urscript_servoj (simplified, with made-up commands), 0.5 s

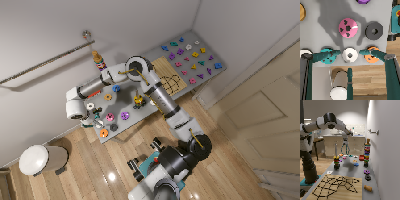R joints 119 6 -120 84 -66 66 108, 532 102 799, 0 0 -100, -76 64 0, 63, tips 0 -38 199, 33 19 199, -33 19 199. Torso joints 225. Camera 163 -39 1721, 27 -23 -93, -64 -77 0
servoj([2.0711, 0.1080, -2.0944, 1.4714, -1.1559, 1.1541, 1.8854])
rq_move(163)
set_thumb([0.000, -0.038, 0.199])
set_index([0.033, 0.019, 0.199])
set_middle([-0.033, 0.019, 0.199])
set_torso([0.225])

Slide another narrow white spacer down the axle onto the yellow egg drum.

servoj([2.0301, 0.0943, -2.1181, 1.4614, -1.1855, 1.1166, 1.8952])
rq_move(162)
